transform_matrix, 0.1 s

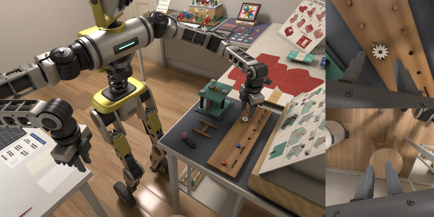R 301 -358 194, 0 0 -100, -50 87 0, 20. L 503 307 70, -1 0 -100, 83 -55 -1, 50. Base. Camera 763 -420 715, -57 50 -65, 71 70 -8
right matrix: -0.868 -0.497 0.001 0.301 -0.497 0.868 0.002 -0.358 -0.002 0.001 -1.000 0.194; gripper: 0.020
left matrix: 0.551 0.835 -0.010 0.503 0.835 -0.551 -0.004 0.307 -0.009 -0.006 -1.000 0.070; gripper: 0.050
base: 0.000 0.000 0.000

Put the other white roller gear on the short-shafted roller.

left matrix: 0.554 0.833 -0.001 0.504 0.833 -0.554 -0.002 0.308 -0.002 0.000 -1.000 0.064
